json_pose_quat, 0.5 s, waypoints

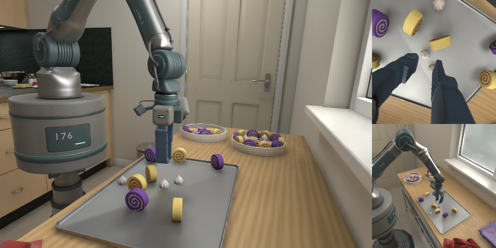R 528 188 89, -1 0 -100, -75 66 1, 30. Base. Camera 1081 -136 335, -79 56 -23, 57 82 3
{"arm": {"position": [0.528, 0.188, 0.089], "rotation": [0.005, 0.410, -0.912, -0.002], "gripper": 0.030}, "base": [0.000, 0.000, 0.000]}

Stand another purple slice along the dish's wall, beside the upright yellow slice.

{"arm": {"position": [0.595, 0.078, 0.087], "rotation": [0.004, 0.322, -0.947, 0.002]}}
